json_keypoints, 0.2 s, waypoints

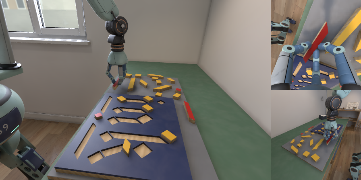R 356 348 59, 0 0 -100, 100 5 0, 16, tips 0 -21 147, 12 8 146, -10 7 146. Base. Camera 559 -284 324, -16 89 -43, 98 19 2
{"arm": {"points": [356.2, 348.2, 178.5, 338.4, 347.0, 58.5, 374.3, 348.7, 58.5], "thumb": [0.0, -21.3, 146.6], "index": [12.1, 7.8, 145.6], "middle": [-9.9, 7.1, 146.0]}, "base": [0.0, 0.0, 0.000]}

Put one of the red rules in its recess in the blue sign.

{"arm": {"points": [357.0, 309.1, 189.6, 348.6, 308.7, 69.5, 369.0, 309.8, 69.8], "thumb": [0.0, -16.7, 144.5], "index": [11.8, 6.2, 145.2], "middle": [-9.1, 3.7, 145.1]}}
